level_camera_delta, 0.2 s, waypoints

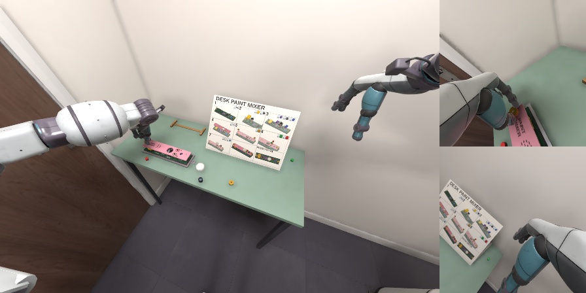R 393 276 367, 0 100 0, 16 0 99, 119, tips 21 -14 152, 30 130 154, 6 130 155. L -409 578 576, 1 100 -2, 93 -1 -36, 0, tips 11 -44 153, 34 -73 155, 9 -56 87. Base. Head 9 48. Camera 645, 0 74 67, 100 0 0

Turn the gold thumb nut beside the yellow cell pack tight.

R500500500 L499501499500500500499t496496499i503503499m500500499 B500500500 E500500
